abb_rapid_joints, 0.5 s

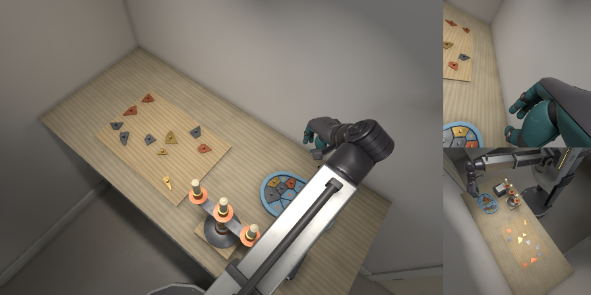R joints -5 106 229 30 -84 -54, 771 164 327, 1 -1 -100, 48 88 0, 20, tips 15 30 122, 24 65 123, 6 65 122, -8 31 78, -18 33 70. Torso joints 695. Base. Camera 333 53 971, 32 37 -87, 76 -65 1
MoveAbsJ [-5.0,105.7,228.9,29.9,-83.7,-53.8], vmax, fine, tool0;
g_MoveTo 19.6;
Set_thumb [15.2,30.2,122.2];
Set_index [23.9,64.6,123.1];
Set_middle [5.8,65.1,122.5];
Set_ring [-8.2,31.0,78.3];
Set_little [-18.4,32.5,70.3];
Set_torso [695.1];
Set_base [0.0,0.0,0.0];

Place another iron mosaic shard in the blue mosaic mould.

MoveAbsJ [-15.7,105.8,235.6,23.2,-76.3,-39.1], vmax, fine, tool0;
g_MoveTo 19.5;
Set_thumb [14.5,30.2,122.2];
Set_middle [5.8,65.2,122.5];
Set_ring [-8.2,30.9,78.1];
Set_little [-18.2,32.7,70.6];
Set_base [0.0,-0.2,0.0];
